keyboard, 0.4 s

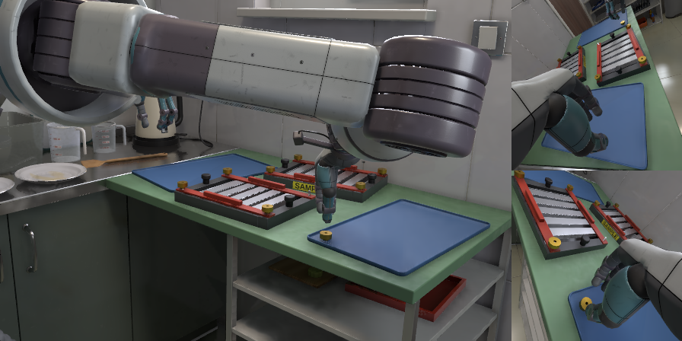R 165 402 1128, 0 100 0, 2 0 100, 35, tips 21 31 153, 30 86 155, 5 86 154. L -304 313 1631, 0 100 0, -94 0 35, 35, tips 21 -30 154, 30 -85 154, 5 -86 154. Base. Camera 477, 1 27 96, 100 -2 0

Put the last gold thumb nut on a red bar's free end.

R> d1 f11 q1 x1 L> x1
